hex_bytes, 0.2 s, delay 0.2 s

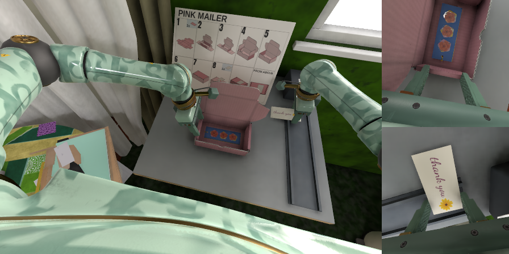R 415 551 376, 21 98 0, 28 -6 96, 57. L 27 508 301, 33 94 -8, -23 0 -97, 60. Base. Camera 1376, 0 87 50, 100 0 0

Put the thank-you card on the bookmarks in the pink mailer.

7EC7796D480A8F980C81A800800800800800800752800800800
